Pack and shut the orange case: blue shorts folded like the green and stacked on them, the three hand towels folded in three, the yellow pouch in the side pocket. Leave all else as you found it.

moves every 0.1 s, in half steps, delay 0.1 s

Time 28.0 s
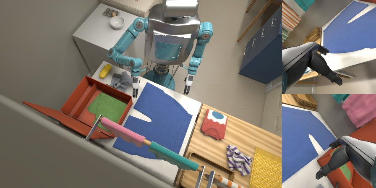C566 R497773381500600500489500401096t515488623i521606624m504606625e452758450 L597789396500600500512500599096t515512623i521394624m504394625e630788465

hold
R481486496500502500500
R453462486500508500500
R431446480500512500500
R426442480500512500500
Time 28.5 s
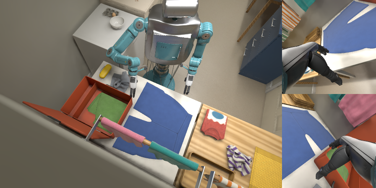C566 R489767379500600500484500401096t515488623i521606624m504606625e449754450 L597789396500600500512500599096t515512623i521394624m504394625e630788465

R427442481500510500500
R427440481500512500500
R424450481500512500500
R419464484500514500500
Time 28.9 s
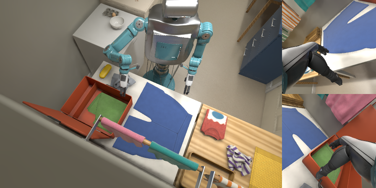C566 R473755375500600500476500403096t515488623i521606624m504606625e445747449 L597789396500600500512500599096t515512623i521394624m504394625e630788465

R416474487500514500500
R413476487499514501500
R413476487499514501500
R413476487500516500500
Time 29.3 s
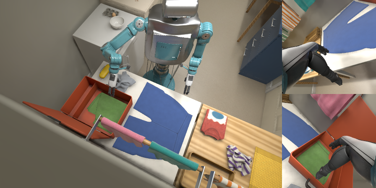C566 R455750372500600500467500406096t515488623i521606624m504606625e441742451 L597789396500600500512500599096t515512623i521394624m504394625e630788465

R415476489500516500500
R415476489499514501500
R437482491499510501500
R469492495
